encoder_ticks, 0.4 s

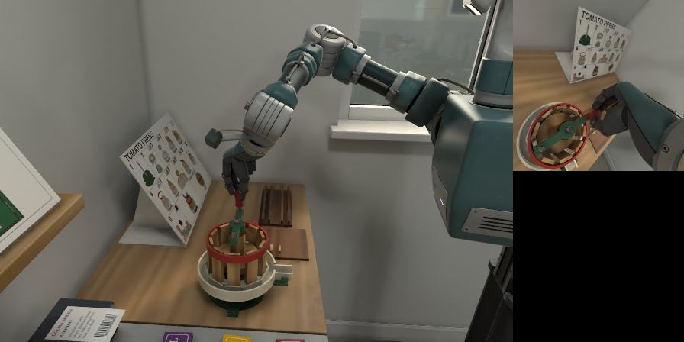R joints 112 14 -109 104 82 -98 130, 507 4 234, -4 -2 -100, 71 -71 -1, 16, tips 15 32 124, 24 61 124, 6 65 126, -10 43 56, -22 42 51. Torso joints 698. Base. Camera 292 682 609, 23 -88 -42, -97 -26 2
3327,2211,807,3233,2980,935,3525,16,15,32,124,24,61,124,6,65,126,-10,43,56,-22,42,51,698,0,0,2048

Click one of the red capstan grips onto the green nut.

3309,2206,799,3231,2968,942,3533,1,15,43,121,24,59,124,6,56,123,-10,43,56,-21,42,51,698,0,0,2048
